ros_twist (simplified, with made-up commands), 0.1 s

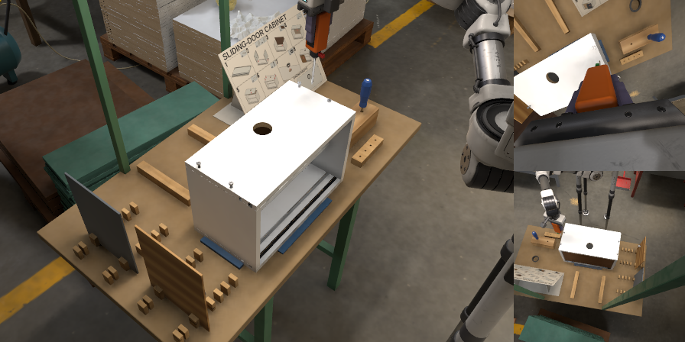R 748 -140 455, 1 0 -100, -21 -98 0, 42. Base. Camera 176 815 1114, 43 -54 -72, -78 -63 1

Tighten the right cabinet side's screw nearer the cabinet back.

twist: {linear: {x: 0.094, y: 0.002, z: 0.002}, angular: {x: 0.05, y: -0.02, z: -0.06}}
gripper: {position: 0.032}
cmd_vel: {linear: {x: 0.000, y: 0.000}, angular: {z: 0.00}}
